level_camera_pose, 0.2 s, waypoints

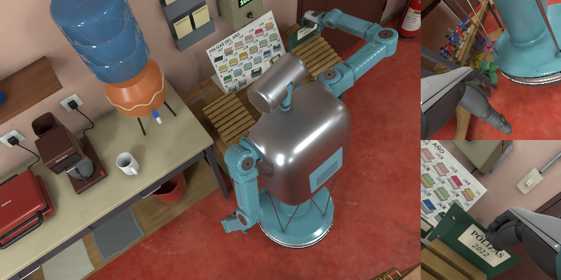R 270 1389 1393, -17 95 26, -52 -31 80, 0, tips 18 51 118, 22 64 127, 4 63 127. L -166 1921 525, -4 99 -14, -28 -14 -95, 96, tips 15 12 123, 21 -106 124, 4 -106 125. Base. Camera 2327, -15 87 48, 99 17 0
R568847598483595526448469580000t500500500i500500500m500500500 L458980381496599486472486405096t500500500i500500500m500500500 B500500500

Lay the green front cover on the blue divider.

R568841597483595526448469580000t502515491i500494499m500495499
